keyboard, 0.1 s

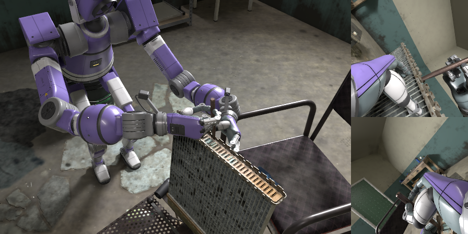R 105 541 615, 80 4 59, 59 -13 -80, 1, tips 18 34 107, 19 54 109, 6 45 63, -10 43 55. L 107 673 619, -76 -11 -64, -64 0 77, 83, tips 15 2 125, 21 -94 126, 4 -97 125, -12 -100 121. Camera 1495, -1 68 74, 100 1 0

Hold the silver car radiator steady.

R> x1 L> x3 thumb -1 15 -3 index 0 -9 -1 middle 0 -5 0
